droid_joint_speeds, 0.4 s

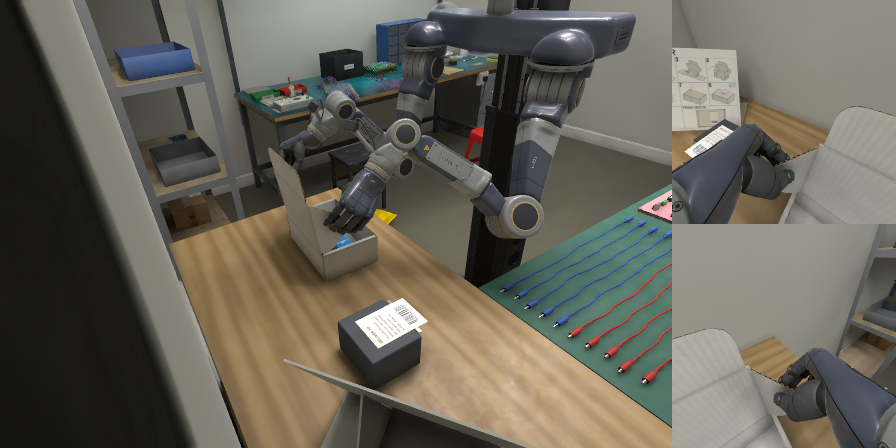R joints -11 29 7 107 -17 -86 65, 581 -186 179, 49 38 -78, 59 -81 -2, 0, tips 16 41 124, 21 53 125, 6 52 125, -12 50 121, -27 50 109. L joints 19 45 -51 98 5 -86 95, 606 81 178, 42 -46 -78, -72 -69 3, 0, tips 16 -39 124, 21 -51 126, 5 -51 125, -12 -50 121, -28 -49 109. Torso joints 541. Base. Camera 956 724 637, -41 -74 -54, -84 53 -7

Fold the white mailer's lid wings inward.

[-0.33, 0.10, -0.15, -0.18, -0.82, -0.30, 0.82, 1.00, 0.000, 0.000, 0.000, 0.000, 0.000, 0.000, 0.000, 0.000, 0.000, 0.000, 0.000, 0.000, 0.000, 0.000, 0.000, -0.45, 0.13, -0.04, -0.19, -0.49, -0.60, 0.73, 1.00, 0.000, 0.000, 0.000, 0.000, 0.000, 0.000, 0.000, 0.000, 0.000, 0.000, 0.000, 0.000, 0.000, 0.000, 0.000, 0.000, 0.000, 0.000, 0.000]
